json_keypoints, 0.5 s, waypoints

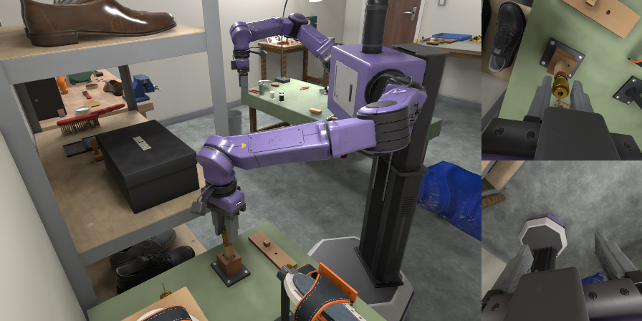R 453 -280 1076, 0 0 -100, 0 -100 0, 94. L 566 446 931, 0 0 -100, -71 70 0, 31. Base. Camera 547 1048 1454, -4 -88 -48, -100 8 -6
{"right": {"points": [452.7, -280.1, 1196.2, 452.6, -223.1, 1076.2, 452.6, -337.1, 1076.2]}, "left": {"points": [565.7, 446.1, 1051.2, 547.8, 463.7, 931.2, 583.7, 428.1, 931.2]}, "base": [0.0, 0.0, 0.000]}

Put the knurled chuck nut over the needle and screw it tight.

{"right": {"points": [452.6, -280.4, 1196.3, 452.6, -223.3, 1076.3, 452.5, -337.3, 1076.2]}, "left": {"points": [565.6, 445.1, 1050.7, 544.0, 432.5, 930.7, 587.7, 457.8, 930.8]}}
